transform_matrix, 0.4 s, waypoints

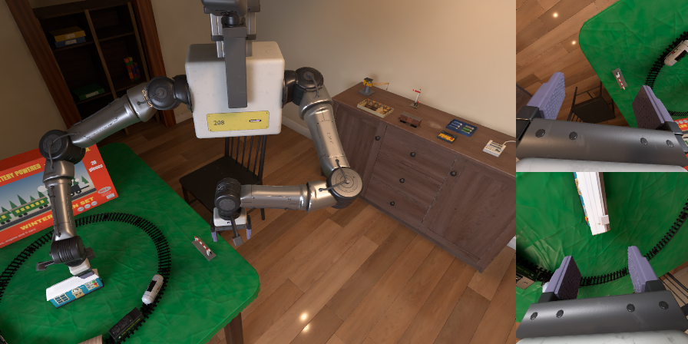R 335 -572 198, -31 -16 -94, -84 -42 34, 66. L 378 -45 363, 0 0 -100, 0 -100 0, 94. Base. Camera 991 -19 1151, -75 7 -66, 10 100 0
right matrix: 0.448 -0.839 -0.307 0.335 -0.894 -0.420 -0.156 -0.572 0.002 0.345 -0.939 0.198; gripper: 0.066
left matrix: 1.000 0.000 0.000 0.378 0.000 -1.000 0.000 -0.045 0.000 0.000 -1.000 0.363; gripper: 0.094
base: 0.000 0.000 0.000

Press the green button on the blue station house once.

done
